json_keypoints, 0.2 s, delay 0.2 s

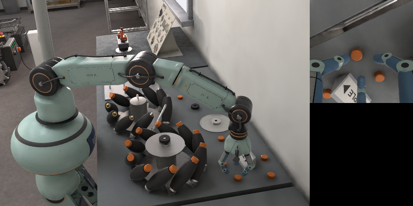R 637 -257 44, -1 1 -100, -64 77 1, 52, tips 0 -34 146, 30 17 146, -29 17 147. Base. Camera 325 -1177 895, 3 86 -51, 99 -8 -7
{"arm": {"points": [638.4, -257.8, 163.6, 660.2, -284.7, 43.2, 613.9, -229.6, 44.0], "thumb": [0.0, -34.2, 146.3], "index": [29.8, 17.3, 146.4], "middle": [-28.9, 16.7, 146.7]}, "base": [0.0, 0.0, 0.000]}

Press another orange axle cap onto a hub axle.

{"arm": {"points": [643.4, -268.9, 171.4, 661.0, -291.3, 51.1, 623.0, -245.3, 51.8], "thumb": [0.0, -27.4, 146.2], "index": [23.4, 14.0, 146.3], "middle": [-23.4, 13.4, 146.7]}, "base": [-0.2, 0.1, 0.000]}
